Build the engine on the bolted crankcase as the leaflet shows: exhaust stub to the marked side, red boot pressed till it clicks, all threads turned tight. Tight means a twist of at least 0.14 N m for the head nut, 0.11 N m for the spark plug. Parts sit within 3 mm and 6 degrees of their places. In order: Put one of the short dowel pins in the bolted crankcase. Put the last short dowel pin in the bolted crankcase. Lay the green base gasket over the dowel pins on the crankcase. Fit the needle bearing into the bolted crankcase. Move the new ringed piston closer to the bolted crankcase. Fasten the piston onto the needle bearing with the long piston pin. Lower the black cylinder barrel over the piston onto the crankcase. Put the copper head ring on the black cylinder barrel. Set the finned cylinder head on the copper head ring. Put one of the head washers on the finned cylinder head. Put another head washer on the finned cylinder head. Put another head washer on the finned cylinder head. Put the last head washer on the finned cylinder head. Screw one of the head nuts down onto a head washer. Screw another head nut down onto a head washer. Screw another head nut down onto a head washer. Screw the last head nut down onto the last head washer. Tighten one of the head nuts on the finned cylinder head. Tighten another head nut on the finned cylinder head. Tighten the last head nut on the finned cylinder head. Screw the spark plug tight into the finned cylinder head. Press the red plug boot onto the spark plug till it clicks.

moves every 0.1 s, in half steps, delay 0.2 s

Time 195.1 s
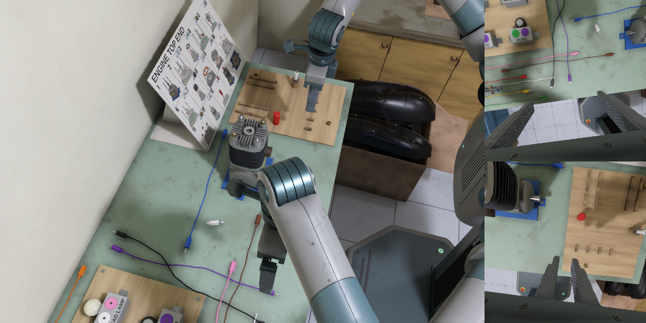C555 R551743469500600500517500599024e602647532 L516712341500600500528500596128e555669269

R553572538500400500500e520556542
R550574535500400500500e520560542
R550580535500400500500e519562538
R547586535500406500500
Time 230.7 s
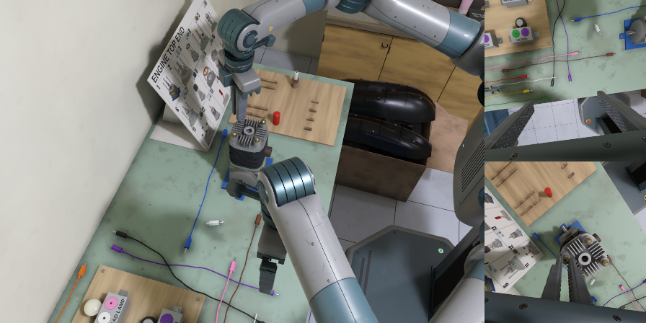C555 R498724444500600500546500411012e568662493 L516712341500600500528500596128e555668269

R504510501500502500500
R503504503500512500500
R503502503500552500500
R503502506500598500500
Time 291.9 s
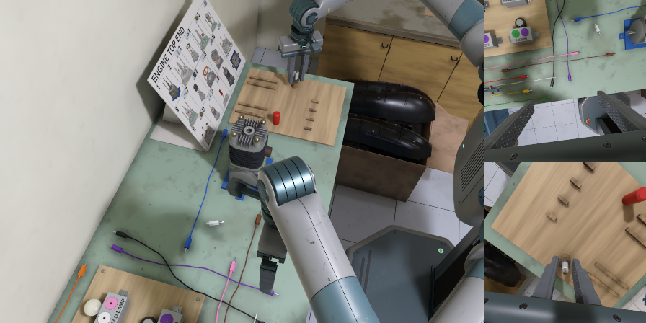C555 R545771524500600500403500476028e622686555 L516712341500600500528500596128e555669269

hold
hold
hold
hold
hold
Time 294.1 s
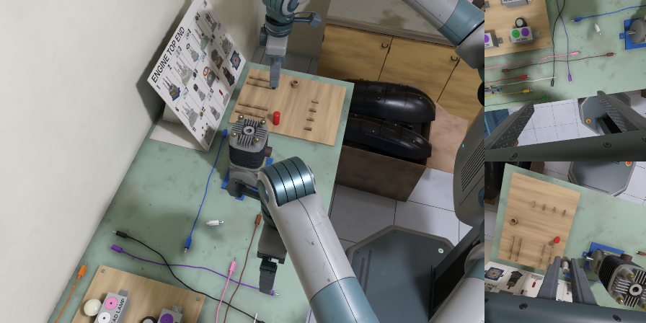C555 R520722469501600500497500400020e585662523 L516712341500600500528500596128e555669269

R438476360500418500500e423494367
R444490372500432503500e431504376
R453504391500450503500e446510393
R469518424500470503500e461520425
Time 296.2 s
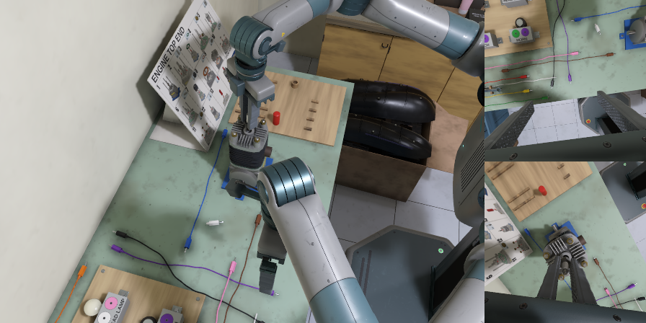C555 R504722435500600500555500416020e567664493 L516712341500600500528500596128e555669269

R504516501
R504514501
R504510501500502500500
R504504501500512500500
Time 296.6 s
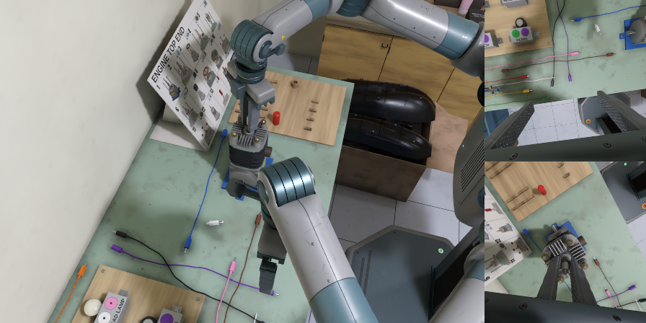C555 R505724435500600500555500416020e567665493 L516712341500600500528500596128e555669269

R504502501500552500500
R504502501500596500500
R504502501500630500500
R504502501500646500500e503486494
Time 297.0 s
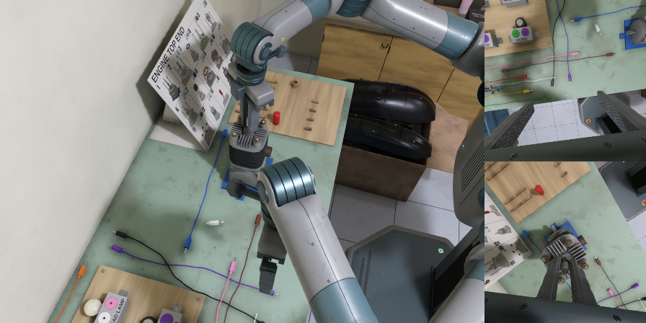C555 R504725435500600500542500409020e567665493 L516712341500600500528500596128e555669269

R504502501500650500500
R504502501500652500500
R504502501500652500500e503478489
R504502501500652500500
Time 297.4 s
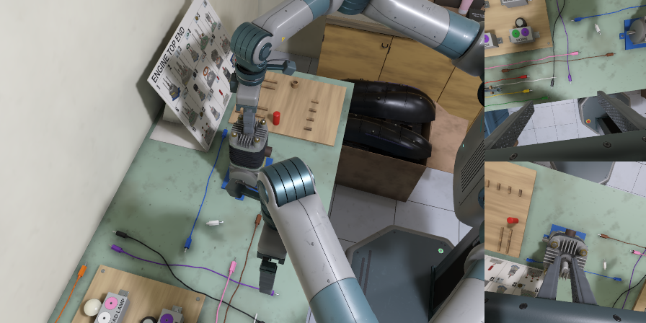C555 R504725435500600500464500407020e568662493 L516712341500600500528500596128e555669269

R503502503500652500500
R503502503500650500500
R503502503500650500500e504478487
R503502503500652500500
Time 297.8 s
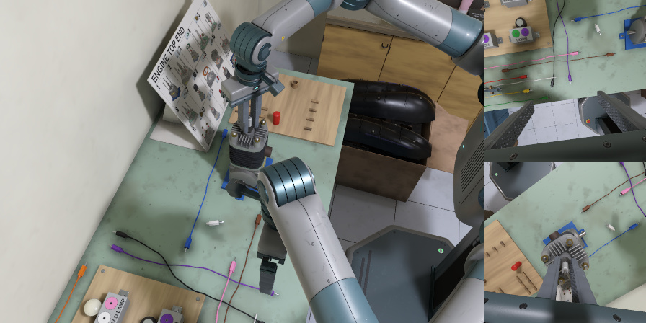C555 R504725435500600500406500466020e569658492 L516712341500600500528500596128e555669269

R503502503500654500500
R503502503500656500500e506470480
R503502503500656500500
R503502503500658500500
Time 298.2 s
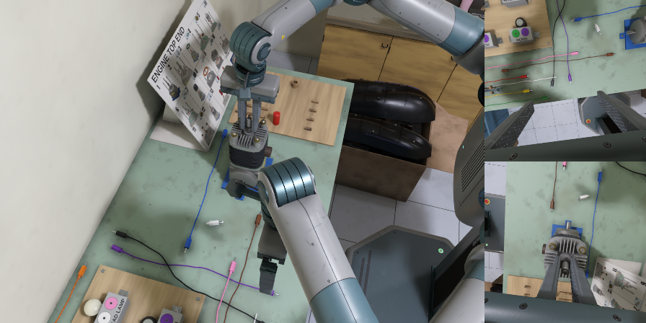C555 R504725435500600500413500549020e570653490 L516712341500600500528500596128e555669269

R503502503500658500500
R503500503500658500500
R503500503500658500500e507466470
R504500501500658500500
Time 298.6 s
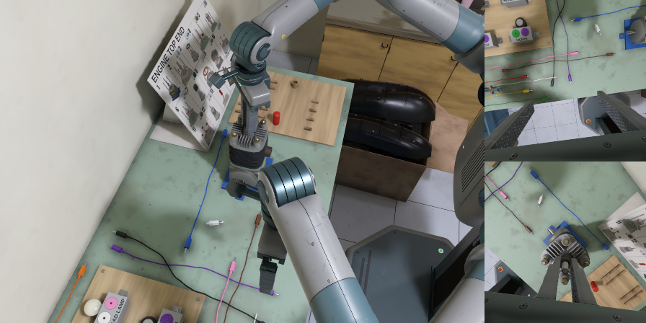C555 R504725435500600499484500599020e572647487 L516712341500600500528500596128e555669269

R504500501501658499500
R504500501501658499500
R504500501501658499500
R504500501500658500500
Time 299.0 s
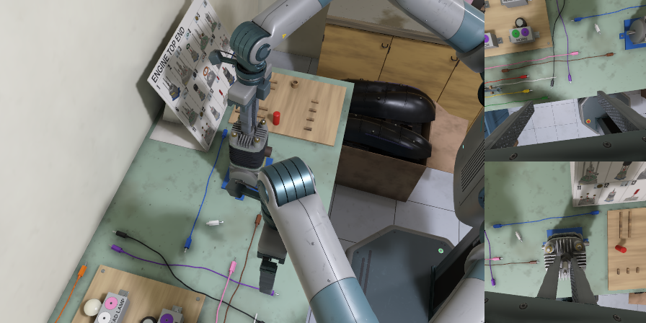C555 R504725435500600500567500574020e574641483 L516712341500600500528500596128e555669269

R504500501500658500500e510466453
R504500501500658500500
R504500501500630500500
R504500501500582500500
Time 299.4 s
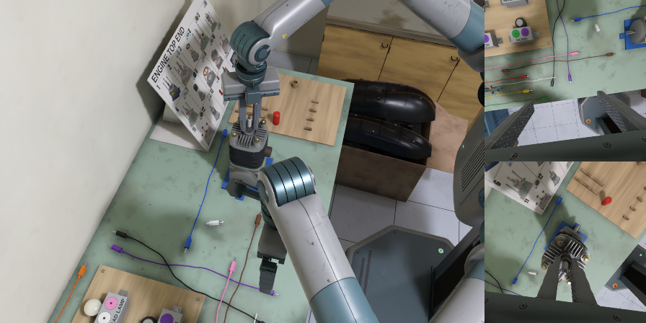C555 R504725435500600500600500493020e576634476 L516712341500600500528500596128e555669269

hold
R504500501500512500500
hold
hold
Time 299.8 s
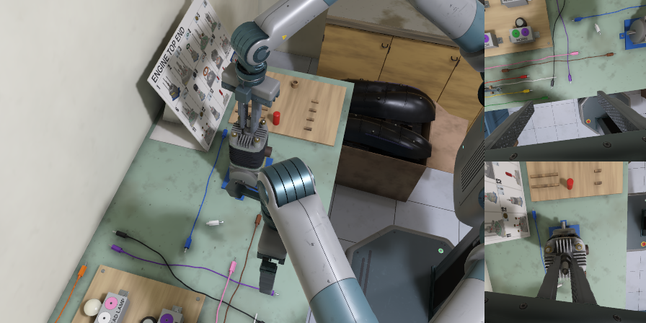C555 R504725435500600500586500449020e578631473 L516712341500600500528500596128e555669269

hold
R504498501500500500500
hold
hold
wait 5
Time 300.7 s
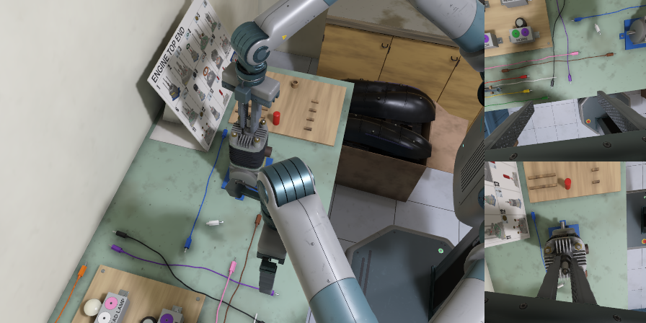C555 R504725435500600500585500447020e578631473 L516712341500600500528500596128e555669269

R504498501500494500510
R504500501500466500500e487522516
R503500503500430500500e480540537
R503500503500392500500
R500498503500366500500
R500498503500352500500
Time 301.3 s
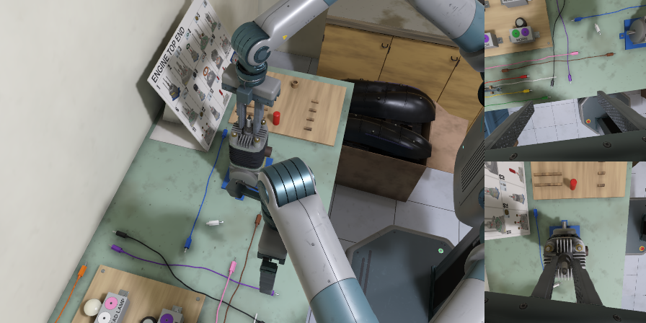C555 R505726435500600500595500468030e576635477 L516712341500600500528500596128e555669269

R501498501500346500500
R503498500500344500500
R501498501500342500500
R503498500500342500500
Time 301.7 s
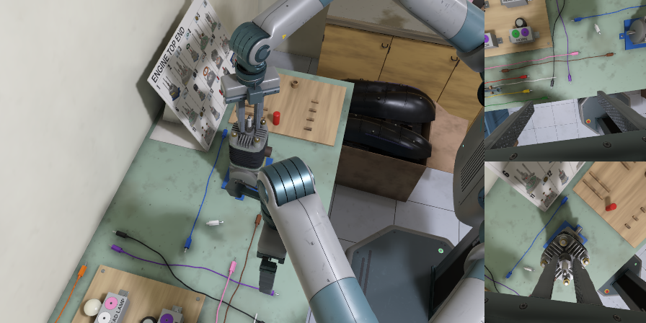C555 R504726435500600500587500549030e573642484 L516712341500600500528500596128e555669269

R503498503500342500500e486538517
R504498501500344500500
R504500501500344500500
R503498500500346500500
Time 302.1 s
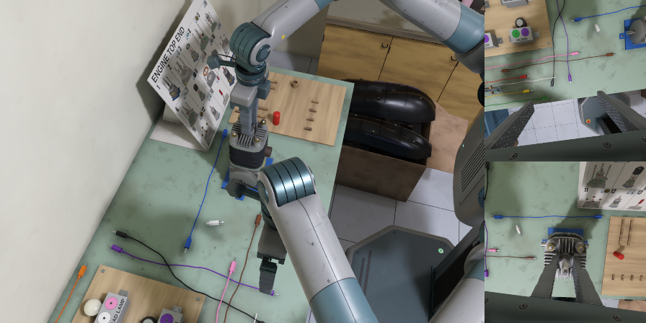C555 R504726435500600500516500599030e571648488 L516712341500600500528500596128e555669269

R501500501500346500500
R503498503500348500500
R503498503500350500500e490532507
R504498501500350500500
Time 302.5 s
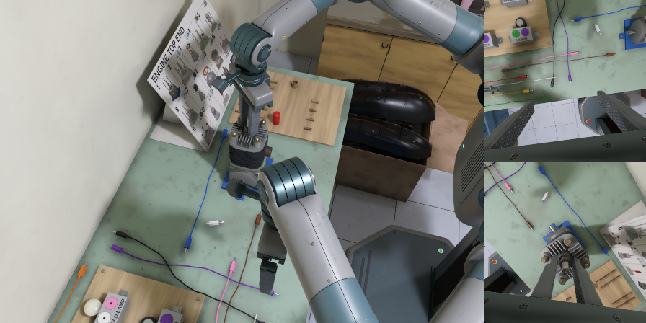C555 R504726435500600500434500575030e570654490 L516712341500600500528500596128e555669269

R504498501500350500500
R503498500500352500500e492520500
R503498500500358500500
R503498500500360500500
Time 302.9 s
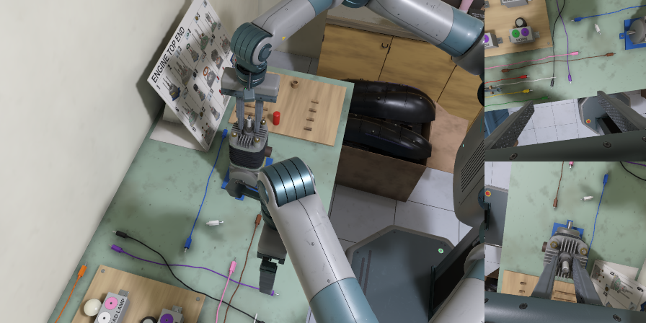C555 R504726435500600500400500499030e569658492 L516712341500600500528500596128e555669269

R504500501500358500500e490520496
R503498503500354500500
R503498503500350500500
R503498503500364500500
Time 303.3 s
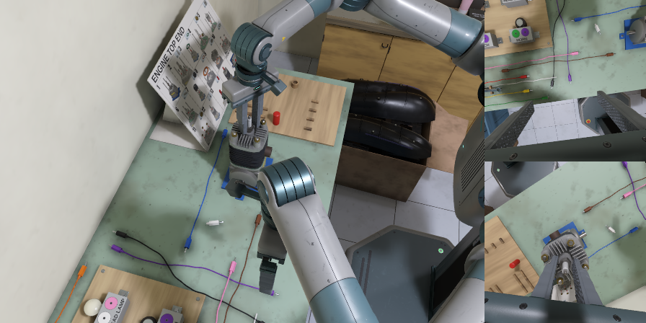C555 R504726435500600500432500427030e568661493 L516712341500600500528500596128e555669269

R503498503500406500500
R504498501500462500471
R503498500500524500500
R503498500500572500500
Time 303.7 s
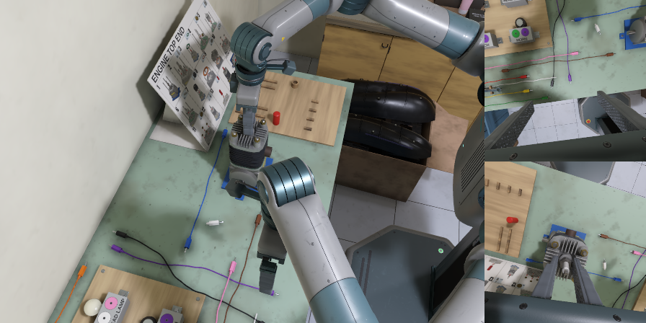C555 R504726435500600500494500400030e567664493 L516712341500600500528500596128e555669269

R503498503500612500500e501482490
R503498503500634500500
R503498503501646499500
R503498503501648499500
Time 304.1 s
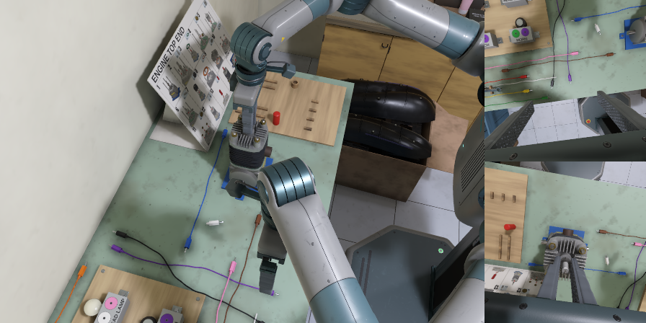C555 R504726435500600499456499410020e568661493 L516712341500600500528500596128e555669269

R503498503500650500500
R503498503500650500500e503476486
R503498503500650500500
R503498503500650500500
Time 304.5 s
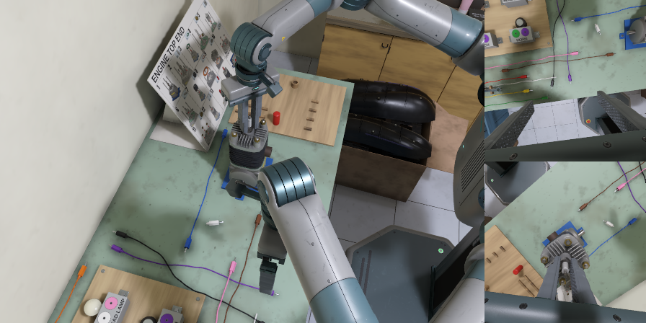C555 R504726435500600500404500474020e569658492 L516712341500600500528500596128e555669269

R503498503500650500500e504472482
R503498503500650500500
R504498501500652500500
R504498501500654500500
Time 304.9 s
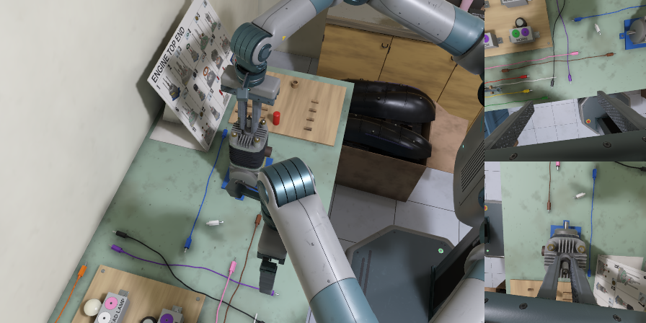C555 R504726435500600500417500555020e570653490 L516712341500600500528500596128e555669269

R504498501500656500500e507468476
R504498501500658500500
R504498501500658500500
R504498501500658500500
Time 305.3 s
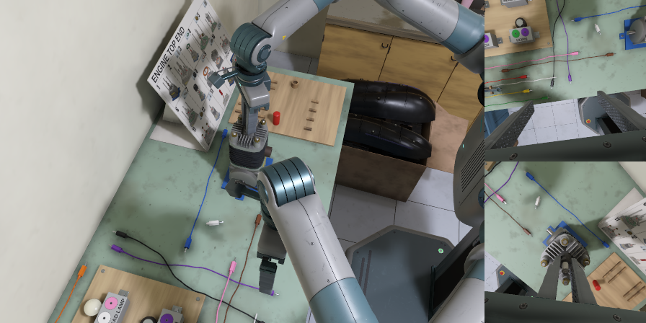C555 R504726435500600500489500599020e572647487 L516712341500600500528500596128e555668269

R504498501500658500500e508468466
R504498501500658500500
R504498501500658500500
R504498501500656500500e511466458
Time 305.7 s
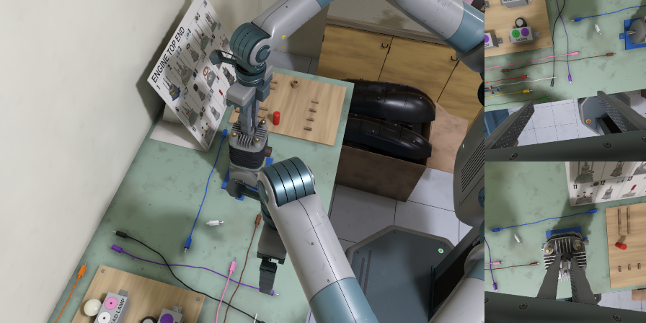C555 R504726435500600500571500570020e574641483 L516712341500600500528500596128e555669269

R504498501500656500500
R504498501500656500500
R504498501500622500500
R504498501500574500500
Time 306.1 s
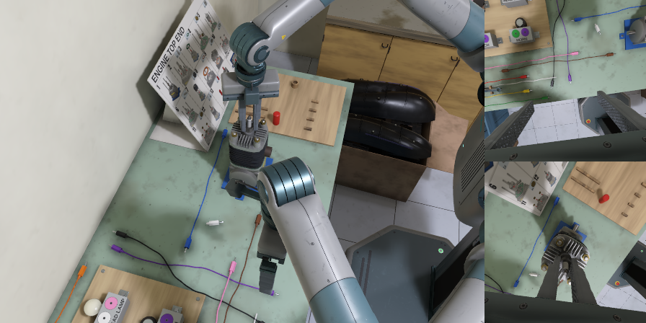C555 R504726435500600500599500488020e576634476 L516712341500600500528500596128e555669269

hold
hold
hold
hold
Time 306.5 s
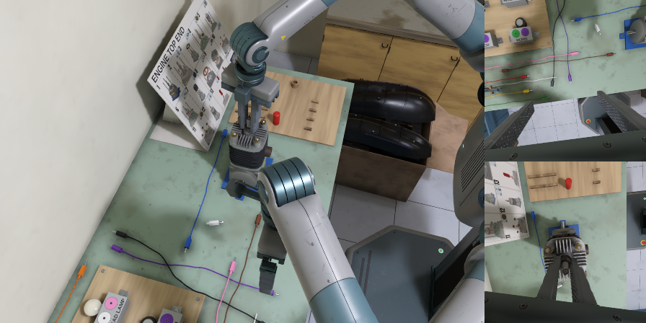C555 R504726435500600500585500448020e577632473 L516712341500600500528500596128e555669269

R504498501500466500510
R504498501500430500500e485532530
R504498501500390500500
R500498503500366500500
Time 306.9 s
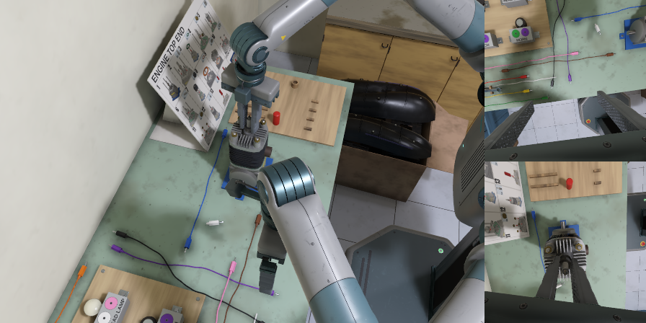C555 R505726435500600500592500461030e577634475 L516712341500600500528500596128e555669269

R500498503500352500500
R501498501500346500500
R503498500499344501500
R504498501499342501500
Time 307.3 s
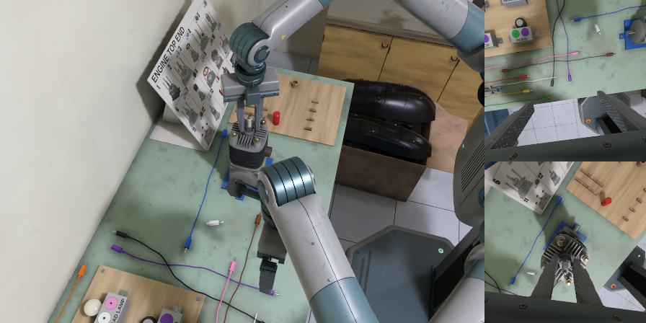C555 R504726435501600500592499538030e574640482 L516712341500600500528500596128e555669269

R503498503499342501500
R503498503500342500500
R503500503500344500500
R503500500500344500500
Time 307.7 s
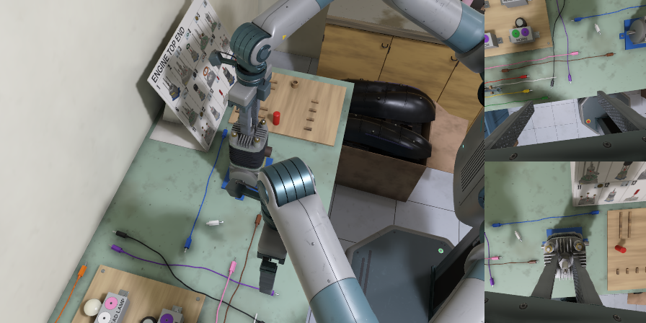C555 R504726435500600500528500596030e572647487 L516712341500600500528500596128e555669269

R503498500500346500500e487536510
R504498501500346500500
R503498503500348500500
R503500503500350500500
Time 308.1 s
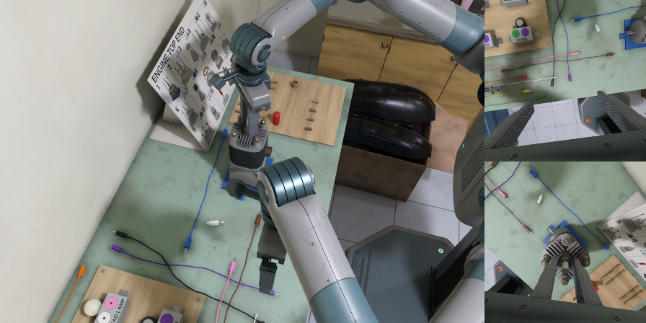C555 R504726435500600500443500582030e570653490 L516712341500600500528500596128e555669269

R501498501500350500500
R503498500500350500500e492528503
R503498500500354500500e494514497
R504498501500358500500
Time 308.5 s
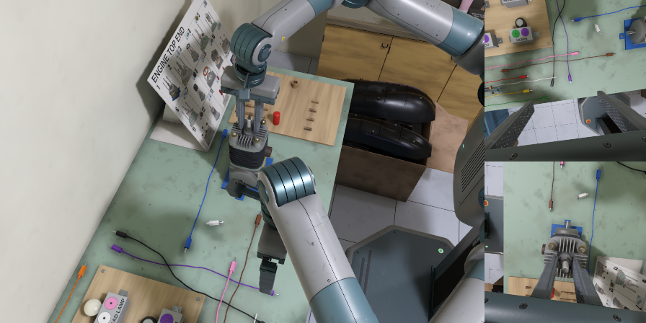C555 R504726435500600500401500511030e569658492 L516712341500600500528500596128e555669269

R504498501500358500500
R504498501500356500500
R503498503500354500500e492524500
R503498503500352500500
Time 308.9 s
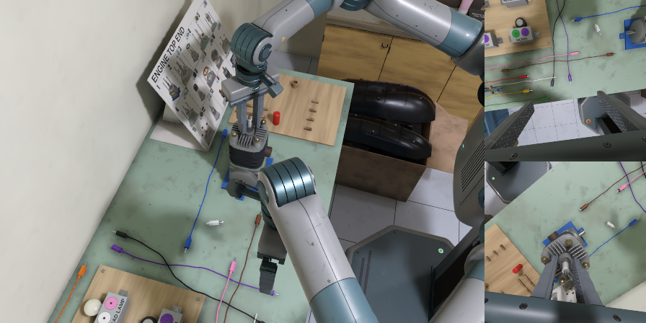C555 R505726435500600500424500435030e568661493 L516712341500600500528500596128e555669269

R501498501500364500500
R501498501500406500500
R503500500500462500471
R504498501500524500500
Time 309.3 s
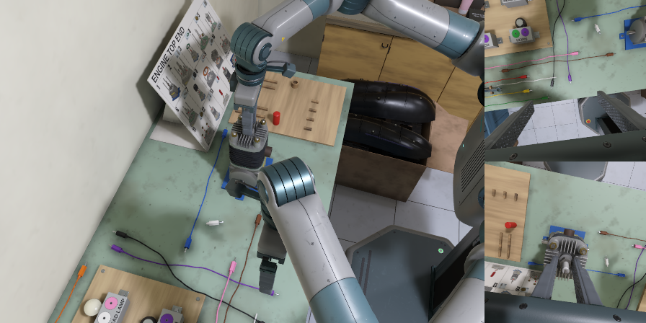C555 R504726435500600500490500400030e567664493 L516712341500600500528500596128e555669269

R504498501500572500500
R504498501500610500500e501482490
R504498501500632500500
R504498501500644500500
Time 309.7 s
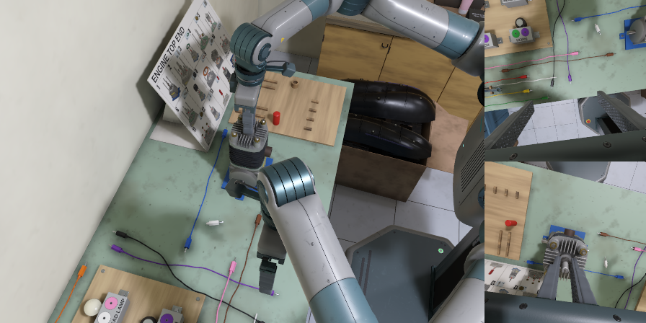C555 R504726435500600500464500407020e568663493 L516712341500600500528500596128e555669269

R504498501500648500500
R504498501500650500500
R504498501500650500500e503476486
R504498501500650500500
